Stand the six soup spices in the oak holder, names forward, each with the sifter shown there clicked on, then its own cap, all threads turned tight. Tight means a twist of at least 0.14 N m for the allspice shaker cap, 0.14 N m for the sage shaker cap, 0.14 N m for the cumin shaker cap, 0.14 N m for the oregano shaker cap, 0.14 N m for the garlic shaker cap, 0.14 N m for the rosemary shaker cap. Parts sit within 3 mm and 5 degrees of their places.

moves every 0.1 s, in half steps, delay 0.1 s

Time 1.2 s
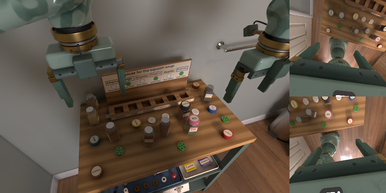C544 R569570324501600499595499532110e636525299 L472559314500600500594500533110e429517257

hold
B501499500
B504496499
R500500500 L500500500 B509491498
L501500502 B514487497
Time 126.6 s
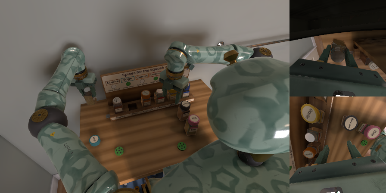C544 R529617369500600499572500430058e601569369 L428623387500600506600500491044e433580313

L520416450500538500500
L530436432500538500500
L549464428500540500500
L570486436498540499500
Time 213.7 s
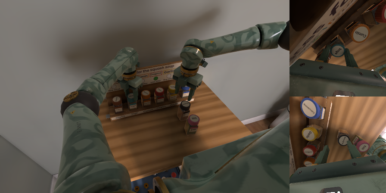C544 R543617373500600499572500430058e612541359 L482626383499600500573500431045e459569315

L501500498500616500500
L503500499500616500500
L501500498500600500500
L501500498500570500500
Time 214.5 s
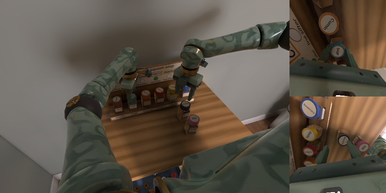C544 R543617373500600499572500430058e612541359 L482626383499600500478500402044e460572314

hold
hold
hold
hold
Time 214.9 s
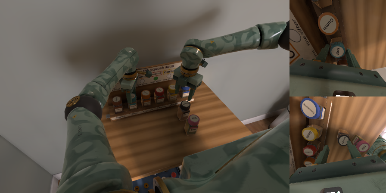C544 R543617373500600499572500430058e612541359 L482627383499600500477500403053e460572314

L498478499
L497456497500496500500
L492442487500484500500
L485440471500470500505e456464487
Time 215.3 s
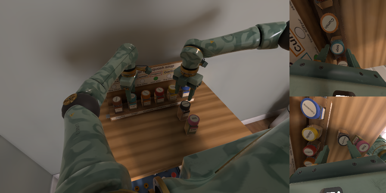C544 R543617373500600499572500430058e612541359 L481621382499600500479500402053e459570314

L474452455500464500500
L465464443500462500500
L461478437498462499500
L459486435498462499500
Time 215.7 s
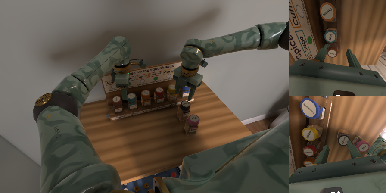C544 R543617373500600499572500430058e612541359 L476612373499600501504501400058e447564309

L460494433498462499500
L458496432498462499500
L458498432498462499500
L460500433500462500500
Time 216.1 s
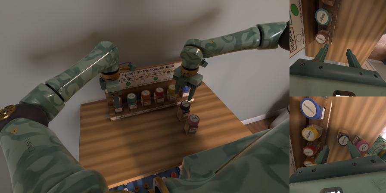C544 R543617373500600499572500430058e612541359 L467610359499600500531501405058e435562298

L460500433500462500500
L458500432498462499500
L458500432498462499500
L459500435498464499500
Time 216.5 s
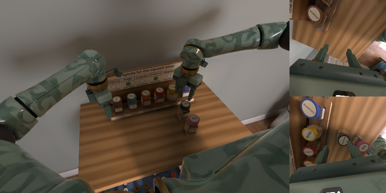C544 R543617373500600499572500430058e612541359 L459611346499600500555501417058e425560284

L467500444500468500500
L475498457500476500500
L486498474500486500500
hold
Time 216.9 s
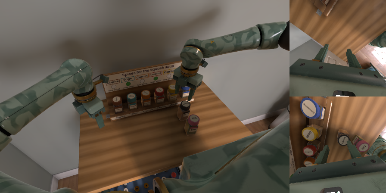C544 R543617373500600499572500430058e612541359 L453610335499600501571501430058e420558272

hold
L502500501498500499500
hold
hold
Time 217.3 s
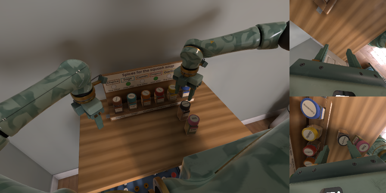C544 R543617373500600499572500430058e612541359 L452611335499600500572501431058e419557271

hold
hold
hold
hold
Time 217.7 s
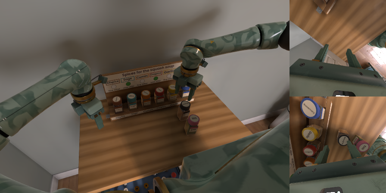C544 R543617373500600499572500430058e612541359 L452611335499600500572501431058e419557271

hold
hold
hold
hold
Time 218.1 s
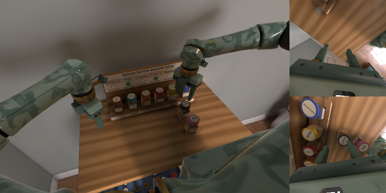C544 R543617373500600499572500430058e612541359 L452611335499600500572501430058e419557271

done
